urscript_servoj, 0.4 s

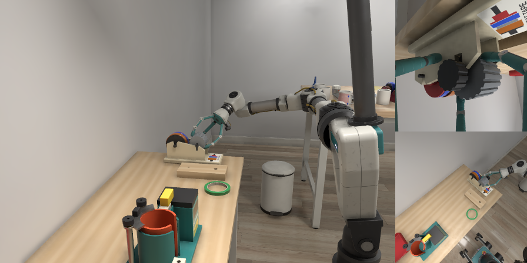R joints 99 89 -102 78 -29 61 38, 613 -472 87, 52 65 -55, -45 76 47, 75, tips 0 -43 200, 39 22 200, -39 22 200. Torso joints 218. Base. Camera 285 955 596, 22 -93 -30, -98 -22 -2
servoj([1.7223, 1.5566, -1.7781, 1.3604, -0.5053, 1.0575, 0.6666])
rq_move(145)
set_thumb([0.000, -0.043, 0.200])
set_index([0.039, 0.022, 0.200])
set_middle([-0.039, 0.022, 0.200])
set_torso([0.218])
set_base([0.000, 0.000, 0.0000])

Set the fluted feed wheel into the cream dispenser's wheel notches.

servoj([1.6694, 1.5499, -1.8021, 1.3613, -0.4499, 1.0174, 0.5934])
rq_move(167)
set_index([0.009, 0.019, 0.194])
set_middle([-0.008, 0.017, 0.194])
